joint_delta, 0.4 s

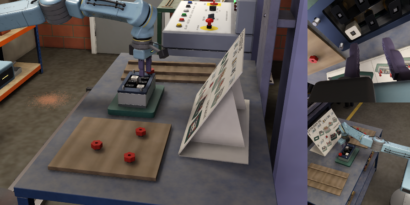R joints -19 77 -71 41 33 106 145, 766 20 128, 0 0 -100, 32 95 0, 35. Torso joints 576. Base. Camera 1025 -1225 615, -16 89 -43, 98 18 0

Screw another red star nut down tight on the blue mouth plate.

R500501500496500501503500 B500431500
